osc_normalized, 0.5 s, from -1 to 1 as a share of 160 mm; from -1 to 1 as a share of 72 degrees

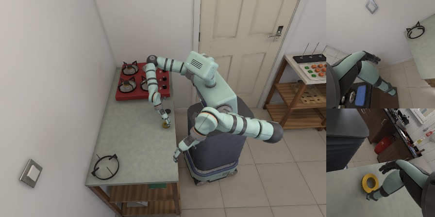R 389 -31 50, 0 0 -100, -27 96 0, 70, tips 13 -2 105, 20 80 105, 5 80 105. L 400 428 384, 0 0 -100, -97 -25 0, 81, tips 13 10 103, 18 -89 104, 3 -90 105. Base. Camera 530 816 1118, -11 -67 -73, -96 26 -9

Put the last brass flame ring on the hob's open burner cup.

[-0.004, 0.002, -0.158, 0.000, 0.000, 0.000, -0.63, 0.000, 0.019, 0.000, 0.000, -0.013, 0.000, 0.000, -0.020, 0.000, 0.000, 0.000, 0.000, 0.000, 0.000, 0.000, -1.00, 0.000, 0.000, 0.000, 0.000, 0.000, 0.000, 0.000, 0.000, 0.000, 0.000, 0.000, 0.000]
